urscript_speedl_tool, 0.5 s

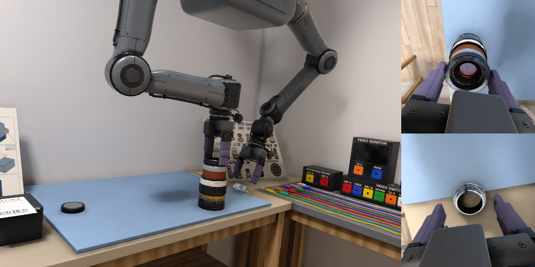R 197 271 1200, -28 93 -25, -67 0 74, 84. L 63 168 972, 0 100 -1, -52 0 85, 73. Base. Camera 334, 1 10 100, 100 -9 0

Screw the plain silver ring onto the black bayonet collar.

speedl(in_tool([-0.013, 0.002, 0.059, 0.00, 0.00, 0.00]), a=5) # right
rq_move(28) # right
speedl(in_tool([-0.002, 0.000, 0.006, 0.00, 0.00, 1.58]), a=5) # left
rq_move(93) # left
set_base([0.000, 0.000, 0.000])
